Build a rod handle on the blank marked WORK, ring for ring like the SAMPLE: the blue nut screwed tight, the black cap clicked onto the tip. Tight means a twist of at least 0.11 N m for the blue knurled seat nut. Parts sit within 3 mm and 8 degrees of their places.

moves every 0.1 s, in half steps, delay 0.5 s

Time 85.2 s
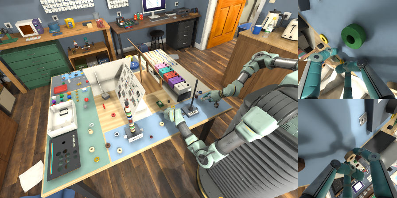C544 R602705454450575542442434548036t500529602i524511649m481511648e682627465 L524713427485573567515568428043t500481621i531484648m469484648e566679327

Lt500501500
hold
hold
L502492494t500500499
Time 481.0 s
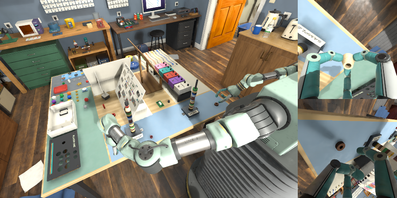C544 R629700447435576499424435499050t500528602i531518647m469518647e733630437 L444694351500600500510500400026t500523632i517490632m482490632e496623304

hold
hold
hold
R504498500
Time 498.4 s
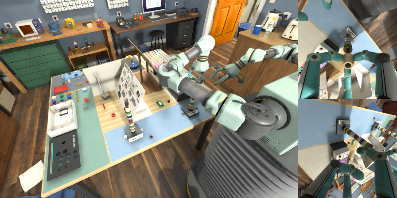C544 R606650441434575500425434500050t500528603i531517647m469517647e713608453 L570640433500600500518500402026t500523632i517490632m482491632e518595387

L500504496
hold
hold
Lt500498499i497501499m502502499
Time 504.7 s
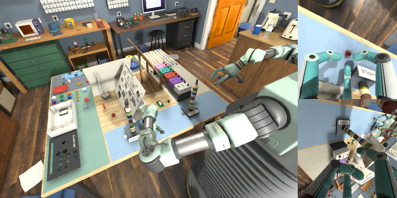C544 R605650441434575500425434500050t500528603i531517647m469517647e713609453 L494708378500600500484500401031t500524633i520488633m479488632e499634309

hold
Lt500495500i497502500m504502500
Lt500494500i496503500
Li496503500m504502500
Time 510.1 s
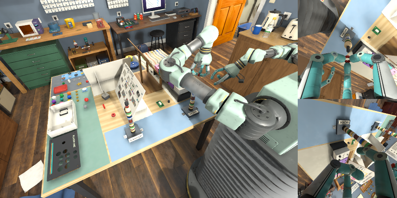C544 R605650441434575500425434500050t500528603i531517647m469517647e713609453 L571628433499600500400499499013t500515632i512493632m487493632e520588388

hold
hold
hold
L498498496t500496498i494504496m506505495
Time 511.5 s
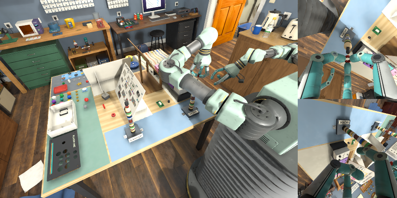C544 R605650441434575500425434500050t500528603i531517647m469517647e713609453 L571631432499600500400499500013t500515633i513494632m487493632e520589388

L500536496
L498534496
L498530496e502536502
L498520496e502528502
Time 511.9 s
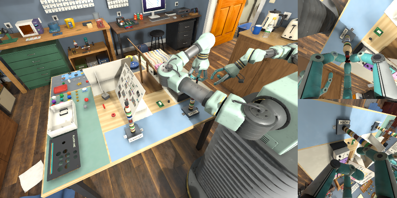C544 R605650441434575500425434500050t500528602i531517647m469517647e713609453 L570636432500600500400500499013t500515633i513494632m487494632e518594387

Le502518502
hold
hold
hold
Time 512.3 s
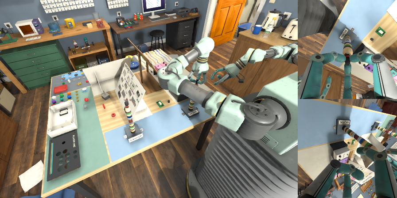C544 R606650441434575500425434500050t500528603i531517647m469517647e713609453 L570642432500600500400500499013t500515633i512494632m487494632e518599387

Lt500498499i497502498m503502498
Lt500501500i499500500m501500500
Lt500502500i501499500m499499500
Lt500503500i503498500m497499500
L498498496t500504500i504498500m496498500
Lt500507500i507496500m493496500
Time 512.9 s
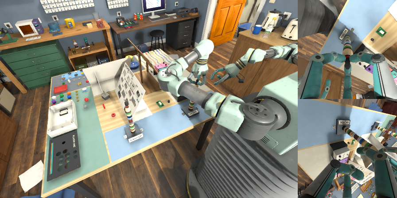C544 R606650441434575500425434500050t500528603i531517647m469517647e713609453 L570644432500600500400500499013t500515633i512494632m487493632e518602387

hold
hold
Lm499498501
hold
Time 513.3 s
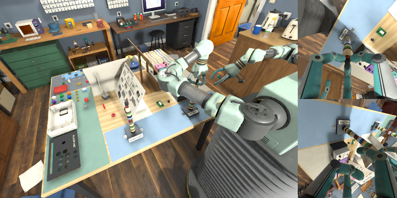C544 R605650441434575500425434500050t500528602i531517647m469517647e713609453 L570644432500600500400500499017t500517632i514492632m485493632e518602387

hold
hold
L500478498
L500458498
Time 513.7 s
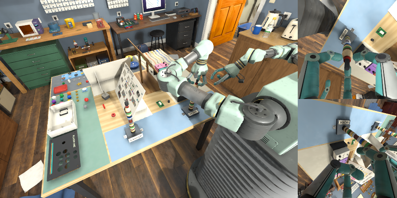C544 R605650441434575500425434500050t500528603i531517647m469517647e713609453 L570644432500600500400500499030t500523632i520489632m480489632e518602387

L500434498
L502426496
L502430496e506450502
L500442496
L500464496
hold
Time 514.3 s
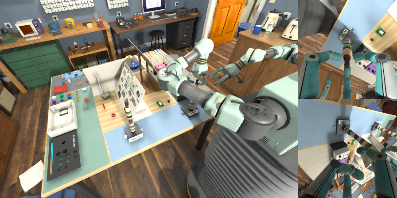C544 R605650441434575500425434500050t500528603i531517647m469517647e713609453 L570642432500600500400500499031t500524632i520489632m479488633e518599387

L500494496
hold
hold
Lt500498503i497501501m502502501
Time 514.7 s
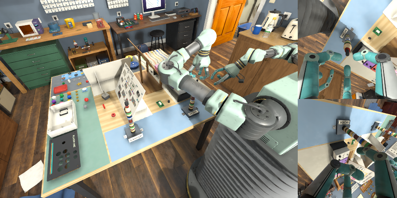C544 R605650441434575500425434500050t500528602i531517647m469517647e713608453 L570630432500600500400500499031t500524632i520489632m480488633e519590387

L500498498
Lt500493497i498501501
Lt500493497i500500501m501500501
Lt500493497i501500501
Lt500493497i501500502m500499502
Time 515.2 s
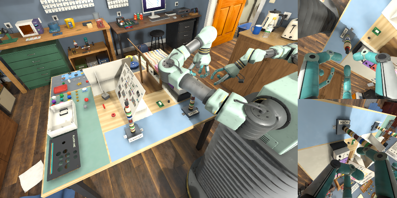C544 R605650441434575500425434500050t500528603i531517647m469517647e713609453 L570628432500600500400500499031t500524632i520489632m480488633e519588387

Lt500493497m499500502
Lt500493497i501499502m499500502
Lt500493497i501499502m498499502
Lt500493496i501499502
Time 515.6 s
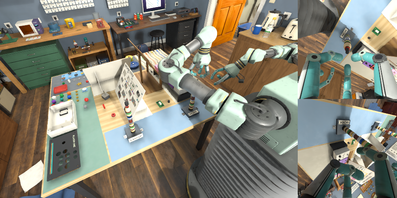C544 R605650441434575500425434500050t500528603i531517647m469517647e713608453 L570628432500600500400500499024t500517632i518490633m481489634e519588387

Lt500494496i501499502m498499502
Lt500494496i502499502
Lt500494496
L498496496t500494496i502499502m499499502
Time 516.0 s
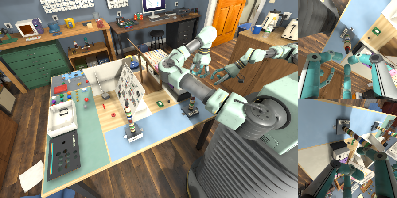C544 R605650441434575500425434500050t500528602i531517647m469517647e713608453 L570628432500600500400500499020t500509629i519489636m480489636e519588387

L482488495502496498500t500494495
L462482496502492498500t500494495i502499502m498499502
L434484500504484494500t500494495
L416496505503476492500t500495495i502499502m498499502
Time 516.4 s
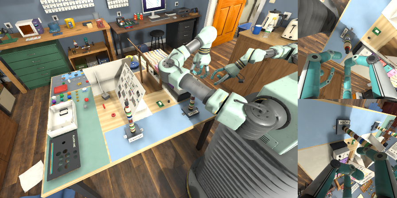C544 R605650441434575500425434500050t500528603i531517647m469517647e713608453 L570628432500600500400500499017t500499623i521488638m478488639e519588387

L411530516503470490500t500495495
L419568525505470490500t500495494i502499501m498499501e470584474
L434600532503470490500t500495494i502499501m498499501e481610481
L448614537505472490500t500496495i502499501m498499501e493620488
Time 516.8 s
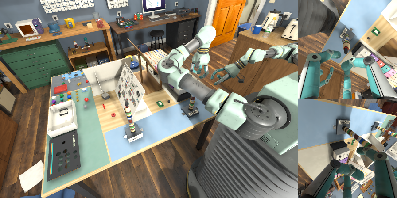C544 R606650441434575500425434500050t500528602i531517647m469517647e713609453 L567627432501600500400501497024t500493618i523487640m477487641e517588385

L454618539503472490500t500496497i501499501e503616492
L458618539505474492500t500496498i501499501m499499501
L458620537505474492500t500496499i501499501m499499501
L458620537505474492500t500496499i501499501m499499501
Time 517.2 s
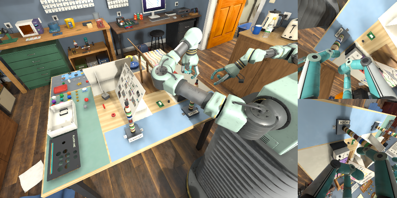C544 R605650441434575500425434500050t500528603i531517647m469517647e713609453 L552633435507600503402508480033t500485610i525486642m475485642e510599378

L458620537505474492500t500496499i501499501m499499501
L458620539505474492500t500496499i501499501m499499501
L460620539505474492500t500497498i501500501m498499501
L460616537505474492500t500497497i502500501
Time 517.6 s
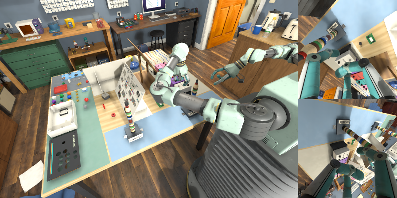C544 R605650441434575500425434500050t500528602i531517647m469517647e713609453 L544654442512599507408514464039t500480606i527484643m473484644e510617376

L464606532504478494500m498500501
L470590530504480494500t500498498i501499501m499500501
L477568523504484496500t500499498i501499501m499499501
L485546515t500500499i501499501
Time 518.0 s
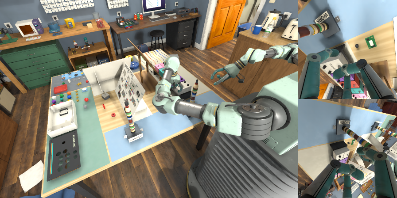C544 R605650441434575500425434500050t500528603i531517647m469517647e713609453 L537675449517598511415520451045t500475605i528483645m471483645e515632375

L491526509504494500500t500500501
L496514504502496500500t500500501
L498506502
hold
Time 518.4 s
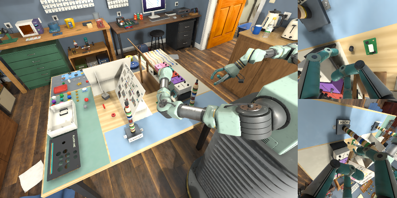C544 R605650441434575500425434500050t500528603i531517647m469517647e713609453 L530693455520597514424524440049t500472602i530483646m469483646e520640376

Lt500500499
hold
hold
Lt500500501
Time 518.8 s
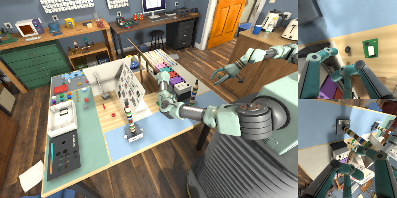C544 R605650441434575500425434500050t500528602i531517647m469517647e713609453 L529699457520597516426526437051t500472603i531482647m469482646e522642377

hold
L502496498
hold
Lt500500499
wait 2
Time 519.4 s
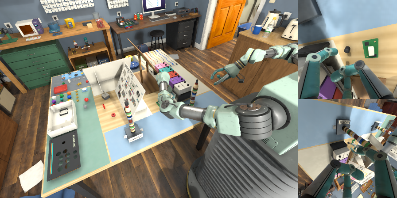C544 R605650441434575500425434500050t500528603i531517647m469517647e713609453 L529699458520597517427526437051t500472602i531482647m469482646e522642377

L502516498t500500501
L504534500502500500500t500500501
L504548500
L504548500
L502538498
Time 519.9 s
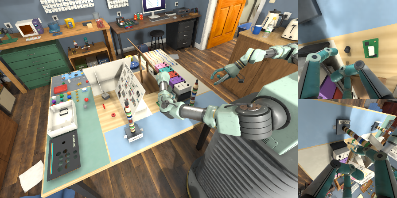C544 R605650441434575500425434500050t500528603i531517647m469517647e713609453 L529699458520597517427526437051t500472602i531482647m469482646e522642377

L502528496
hold
L500504498
hold
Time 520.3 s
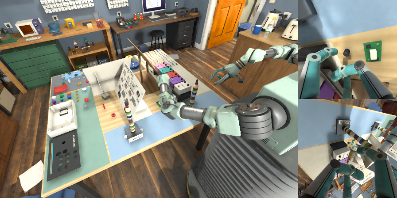C544 R605650441434575500425434500050t500528602i531517647m469517647e713609453 L529706458520596517427526437051t500472603i531482647m469482646e525644377

hold
hold
Li495503501m504503501
Li496502501m504502501
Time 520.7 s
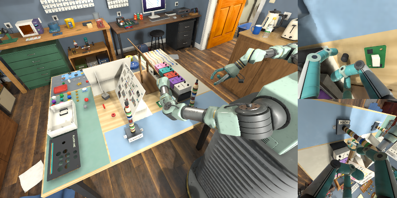C544 R605650441434575500425434500050t500528603i531517647m469517647e713609453 L529710458520596517427526437051t500472603i531482647m469482646e526646378

Li496502501m504502501
Li496502501m504502501
Li496502501m504502501
Li496502501m504502501
Li496502501m504503501
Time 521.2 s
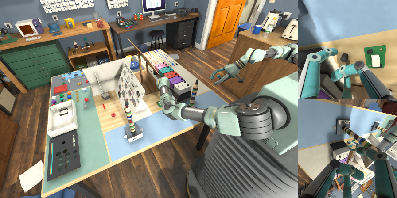C544 R605650441434575500425434500050t500528603i531517647m469517647e713609453 L529710458520596517427526437049t500472603i530483647m470482647e526646378

Li496502501m504503501
Li496503501m504503501
Li495503500m505503500
Li494504499m506503499
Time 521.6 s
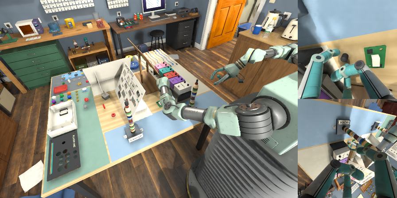C544 R605650441434575500425434500050t500528602i531517647m469517647e713609453 L529710458520596517427526437042t500472603i525485648m475485648e526646378

Li493504498m507504498
Li493504498m507504498
Li493504498m507504498
Li493503498
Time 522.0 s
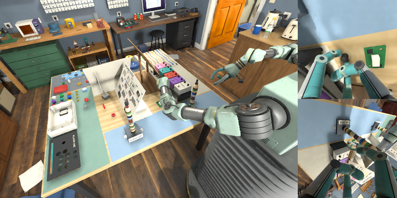C544 R605650441434575500425434500050t500528603i531517647m469517647e713609453 L529710458520596517427526437035t500472603i521488650m479488650e526646378

Lm507501498
Li493501498
hold
L502496496
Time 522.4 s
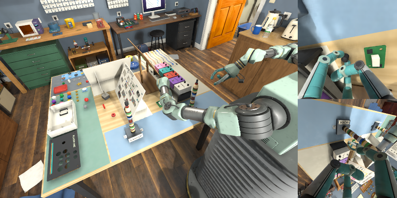C544 R605650441434575500425434500050t500528602i531517647m469517647e713609453 L529710458520596517427526437027t500472603i516492649m484492649e526646378

L502480496
L504458496
L508430494
L517412491
L527396486
L537384484
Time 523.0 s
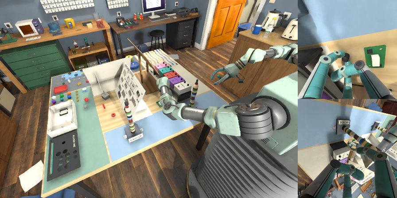C544 R605650441434575500425434500050t500528602i531517647m469517647e713609453 L529710458520596517427526437025t500472603i515493649m485493649e526646378

L541374481
L545370481
L547368481e481438515
L547368481e483432519
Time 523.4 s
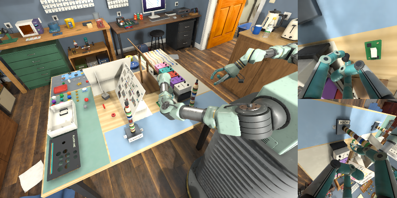C544 R605650441434575500425434500050t500528603i531517647m469517647e713609453 L531699457519596518427526437025t500472603i515493649m485493649e522643376

L547368481e487426523
L545370481
L545370481
L545370479
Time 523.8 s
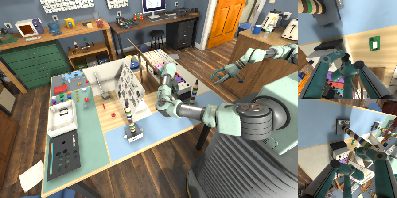C544 R605650441434575500425434500050t500528602i531517647m469517647e713609453 L539675454519596518427526437025t500472603i515493649m484493649e515633375

L549372475
L552376467
L557388450
L562404434e494428494
